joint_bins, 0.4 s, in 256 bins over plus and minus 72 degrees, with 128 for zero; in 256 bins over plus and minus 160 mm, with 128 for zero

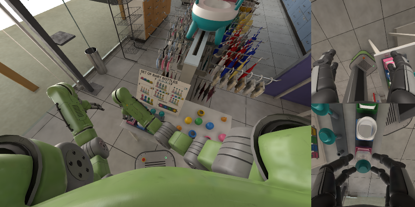R joints -46 13 33 60 131 133 19, 423 150 142, 0 0 -100, -92 38 0, 44, tips 19 -30 147, 18 30 147, -18 26 144, -18 -26 145. L joints 31 -27 83 54 124 143 -136, 410 397 216, 0 0 -100, 67 -75 0, 126, tips 18 74 147, 18 -74 147, -18 -74 147, -18 74 147. Torso joints 760. Base. Camera 99 -3 850, 50 -4 -87, -8 -100 0

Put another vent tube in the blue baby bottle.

129 127 133 128 124 134 123 92 128 128 128 128 128 128 128 129 129 128 127 129 128 128 128 128 128 128 128 255 128 128 128 128 128 128 128 128 128 128 128 128 128 128 128 128
